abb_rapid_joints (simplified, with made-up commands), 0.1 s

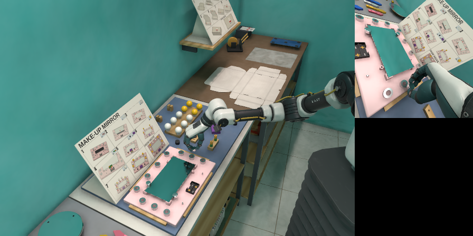R joints 1 44 89 42 -54 3, 449 -489 94, -1 0 -100, 100 -5 -1, 13, tips 15 33 124, 24 62 126, 6 60 125, -10 42 56, -22 41 51. Torso joints 455. Base. Camera 630 515 1024, -8 -80 -60, -99 13 -3
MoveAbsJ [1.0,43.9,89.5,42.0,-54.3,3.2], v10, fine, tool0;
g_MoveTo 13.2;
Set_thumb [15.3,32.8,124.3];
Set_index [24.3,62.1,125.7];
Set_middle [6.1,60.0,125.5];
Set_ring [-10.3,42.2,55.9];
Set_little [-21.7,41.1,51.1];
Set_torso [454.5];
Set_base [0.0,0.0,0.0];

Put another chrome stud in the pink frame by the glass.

MoveAbsJ [2.9,37.0,93.0,35.9,-58.5,2.1], v300, fine, tool0;
g_MoveTo 0.0;
Set_thumb [16.3,42.8,121.3];
Set_index [23.4,57.7,124.5];
Set_middle [5.9,55.8,124.0];
Set_ring [-10.5,42.3,55.6];
Set_little [-21.6,41.9,50.3];
Set_base [-0.1,0.1,0.0];
